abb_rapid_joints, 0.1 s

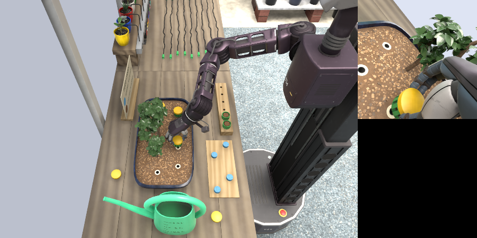R joints 75 10 -96 86 40 -67 74, 539 93 122, 0 0 -100, 97 26 0, 35, tips 13 14 105, 20 61 106, 5 62 105, -9 36 47, -18 35 42. Torso joints 721. Base. Camera 533 683 1060, 0 -60 -80, -100 1 -1
MoveAbsJ [75.0,10.2,-95.9,86.4,39.7,-66.7,73.7], vmax, fine, tool0;
g_MoveTo 35.1;
Set_thumb [12.9,13.7,104.5];
Set_index [20.0,60.7,105.6];
Set_middle [5.1,62.2,105.4];
Set_ring [-8.8,35.8,46.6];
Set_little [-18.4,35.1,42.4];
Set_torso [721.1];
Set_base [0.0,0.0,0.0];

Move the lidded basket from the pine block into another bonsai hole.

MoveAbsJ [73.0,9.7,-96.5,84.6,37.7,-65.1,73.9], vmax, fine, tool0;
g_MoveTo 19.8;
Set_thumb [13.3,26.0,102.5];
Set_index [19.1,54.4,104.5];
Set_middle [5.1,55.9,103.5];
Set_ring [-9.0,36.0,46.3];
Set_little [-18.1,35.1,42.4];
Set_base [0.0,0.1,0.0];
